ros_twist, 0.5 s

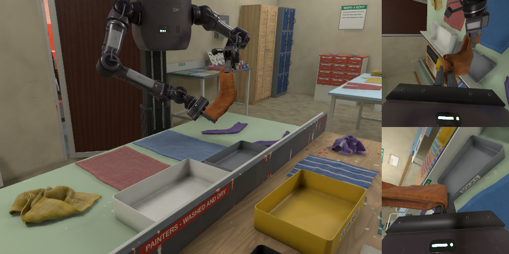R 481 56 168, 73 49 -48, 1 -71 -71, 4. L 463 134 380, 57 -57 -59, -34 49 -80, 7. Base. Camera 1564 -671 562, -83 46 -31, 49 87 0

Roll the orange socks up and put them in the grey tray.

right_twist: {linear: {x: 0.001, y: 0.001, z: 0.000}, angular: {x: 0.54, y: 0.31, z: -0.33}}
right_gripper: {position: 0.001}
left_twist: {linear: {x: -0.028, y: 0.017, z: -0.035}, angular: {x: -0.05, y: -0.01, z: -0.02}}
left_gripper: {position: 0.006}
cmd_vel: {linear: {x: 0.000, y: 0.000}, angular: {z: 0.000}}
